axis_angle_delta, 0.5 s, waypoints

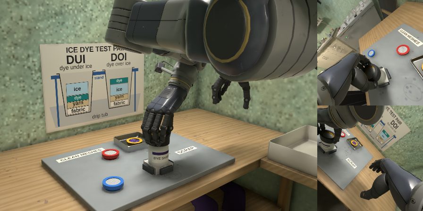R 447 -243 177, 0 0 -100, 97 26 0, 80, tips 15 -1 124, 21 94 125, 4 94 125, -13 95 122, -27 95 107. L 485 6 110, 0 0 -100, 11 -99 0, 52, tips 16 -14 124, 21 -82 125, 4 -81 125, -12 -76 122, -27 -79 109. Base. Camera -96 501 398, 74 -62 -26, -64 -77 2

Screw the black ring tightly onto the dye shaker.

right position: 0.0 0.1 0.1; thumb: 0.0 0.0 0.0; index: 0.0 0.0 0.0; middle: 0.0 0.0 0.0; ring: 0.0 0.0 0.0; little: 0.0 0.0 0.0
left position: 0.0 0.0 0.0; rotation: 0.00 0.01 -1.00 17.3; gripper: 3.7; thumb: 0.0 -2.3 -0.4; index: 0.0 1.4 -0.2; middle: 0.1 1.1 -0.2; ring: 0.0 0.3 0.0; little: 0.0 0.3 0.0
base: 0.1 0.0 0.0
